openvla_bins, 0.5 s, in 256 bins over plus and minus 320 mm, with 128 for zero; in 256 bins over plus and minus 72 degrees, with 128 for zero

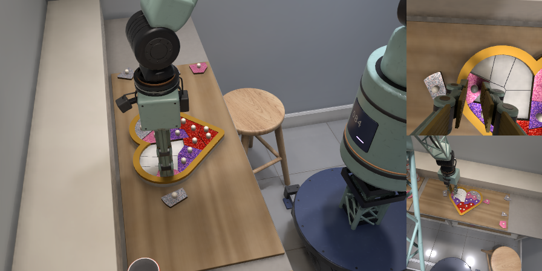R -90 67 972, 1 72 70, -12 -69 71, 24. Base. Camera 783, -1 -72 -70

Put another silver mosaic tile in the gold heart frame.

128 108 135 128 140 140 35 128 128 128
